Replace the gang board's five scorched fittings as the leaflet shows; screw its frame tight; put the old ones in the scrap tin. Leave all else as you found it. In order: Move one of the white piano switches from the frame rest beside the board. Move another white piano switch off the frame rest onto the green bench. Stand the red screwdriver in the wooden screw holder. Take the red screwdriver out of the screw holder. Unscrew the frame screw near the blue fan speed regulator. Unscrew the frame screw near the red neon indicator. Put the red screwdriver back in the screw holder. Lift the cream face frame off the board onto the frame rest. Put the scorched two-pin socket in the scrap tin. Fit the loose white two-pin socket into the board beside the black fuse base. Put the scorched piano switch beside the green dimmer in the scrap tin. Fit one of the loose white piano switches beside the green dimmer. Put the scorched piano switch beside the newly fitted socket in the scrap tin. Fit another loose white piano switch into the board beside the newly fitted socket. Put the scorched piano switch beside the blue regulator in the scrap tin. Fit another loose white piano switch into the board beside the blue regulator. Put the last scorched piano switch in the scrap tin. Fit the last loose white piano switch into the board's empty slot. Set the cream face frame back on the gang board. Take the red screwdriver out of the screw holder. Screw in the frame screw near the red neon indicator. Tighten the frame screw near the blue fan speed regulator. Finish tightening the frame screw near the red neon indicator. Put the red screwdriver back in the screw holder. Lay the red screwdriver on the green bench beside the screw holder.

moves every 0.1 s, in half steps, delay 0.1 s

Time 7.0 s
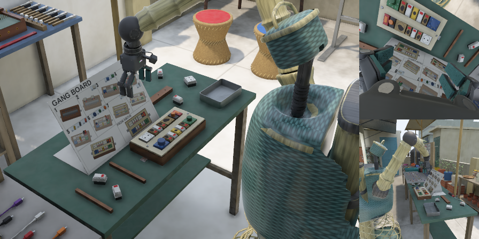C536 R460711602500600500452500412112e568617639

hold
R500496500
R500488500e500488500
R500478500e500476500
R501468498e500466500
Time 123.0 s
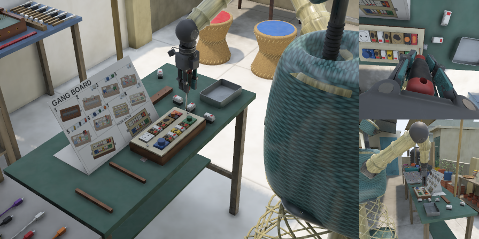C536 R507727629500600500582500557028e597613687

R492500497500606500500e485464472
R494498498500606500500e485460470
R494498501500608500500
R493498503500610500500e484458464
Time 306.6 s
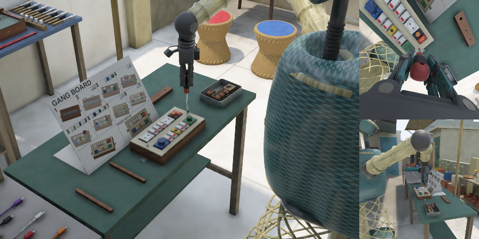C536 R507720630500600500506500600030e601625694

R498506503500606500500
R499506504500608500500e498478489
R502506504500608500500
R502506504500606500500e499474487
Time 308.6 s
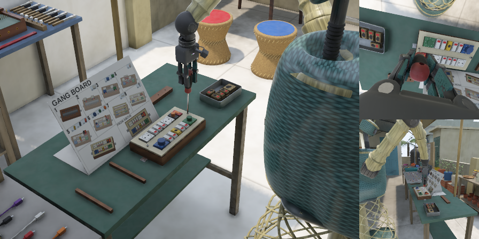C536 R508720631500600499424499435030e595588668

R497506500504612498500e464442419
R500506500506614499500e463442410
R500506500504614501500
R500506500504614498500e455448400
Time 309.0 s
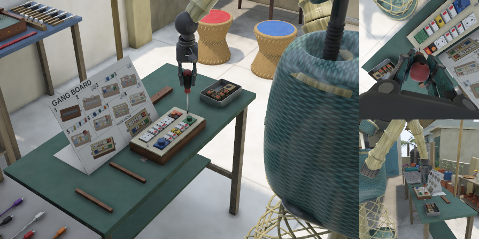C536 R507720631500600498401500513030e589577653

R499506502504614498500
R499506502504612498500e452462398
R502506501504608498500
R502506501504598498500e456476410
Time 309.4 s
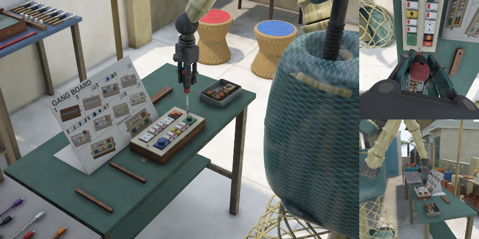C536 R507720631499600499444501583030e582568634

R500506500502588497500
R500500500502562497500e461484416
R501492498502528497500
R501488498502482497500e496492470
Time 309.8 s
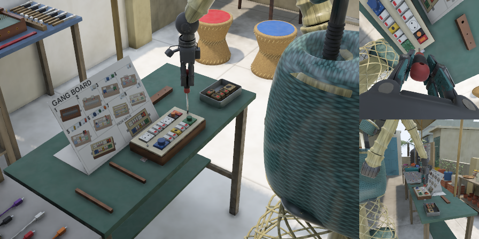C536 R507720631499600499502501600030e575563618

R502490501501438498500e513500516
R502498501500410500500e528510561
R502500501500396500500
R502500501499392502500e538524593
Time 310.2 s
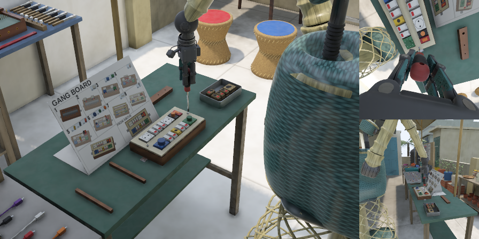C536 R507718631500600500465500594030e578563621

R500498500499390502500
R500500500499390502500e540538596
R502500501498390499500
R500500503500390500500e536550591
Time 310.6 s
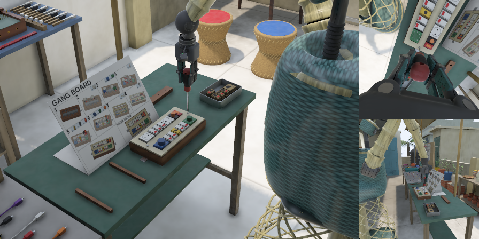C536 R507718631500600500407500538030e586570640

R500500500500390500500
R498500499500390500500e527556583
R498498499500390500500
R500500500497390500500e525558572
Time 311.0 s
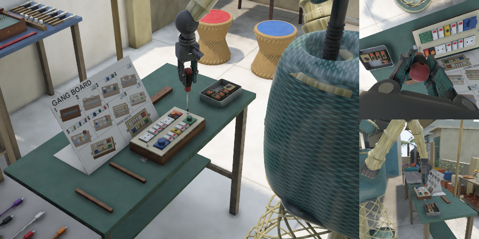C536 R507718631500600500410500457030e593581659

R500500500498388499500e522560567
R498500499500388500500
R498500499500390500500e516554550
R498500499500390500500
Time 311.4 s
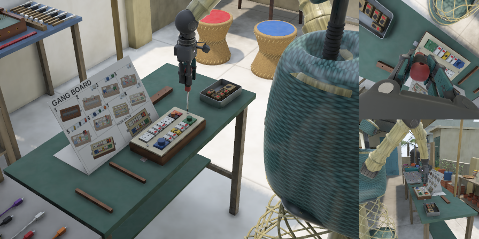C536 R507719631500600500472500404030e597593673

R498500499499390502500e512550542
R500500497499390502500
R500500497500392500500e509544533
R500500497500394500500
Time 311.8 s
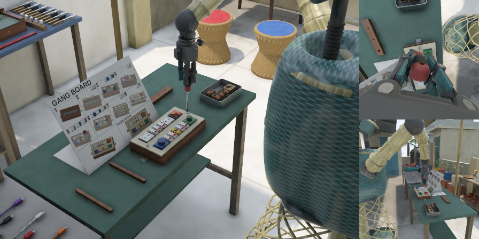C536 R507719631500600500552500415030e600603682

R500500497500394500500e506540526
R500500497500394500500
R500500497500394500500e504536522
R501500498500394500500
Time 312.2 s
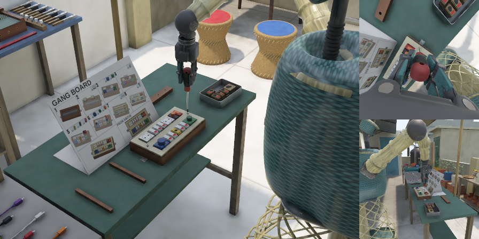C536 R507719631500600500598500478030e601612687

R501500498500394500500e505532518
R501500498500394500500
R500498497500394500500e504530515
R500498497500394500500
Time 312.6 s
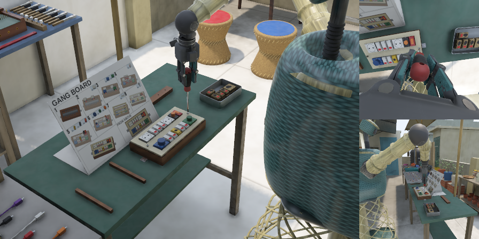C536 R507719631500600500584500555030e602618691

R501500498500394500500e502526514
R501500498500396500500
R501500498500426500500
R501500498500468500500
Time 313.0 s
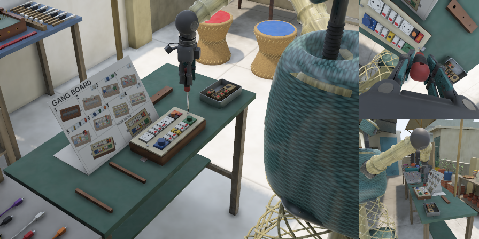C536 R507719630500600500520500598030e602624694

hold
hold
R498502496e496508502
R496504495e493508500
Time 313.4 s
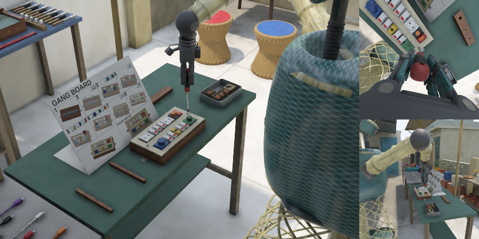C536 R507719630500600500506500600030e603624694

R497510498
R498512499
hold
hold
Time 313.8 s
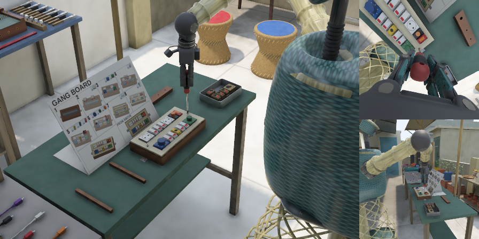C536 R507720630500600500506500600030e601626694

R500508500
hold
R500508500500506500500
R499508502500544500500
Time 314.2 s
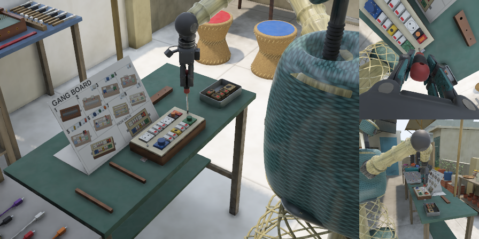C536 R507720630500600500506500600030e601625694

R498506503500584500500e497486493
R498506503500604500500
R499506504500608500500e497480490
R500506503500608500500
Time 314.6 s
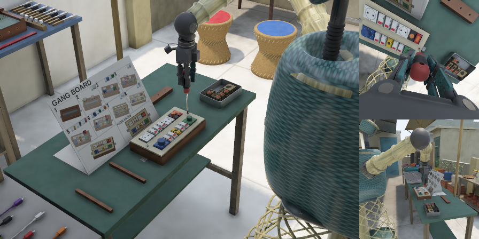C536 R507720630500600500554500584030e601622693

R500506503500606500500e498472486
R500506503500606500500e498474486
R502506501502608501500e496474485
R502506501502608501500
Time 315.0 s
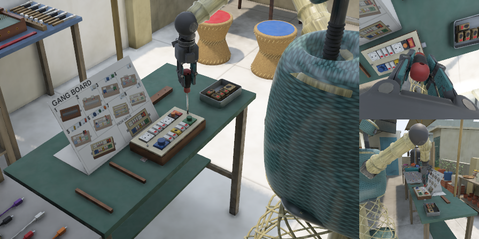C536 R507720631500600499598500520030e601617690

R502506501500608500500e494470481
R500506500500608500500
R500506500500608500500e492466477
R500506500500608500500e491466474
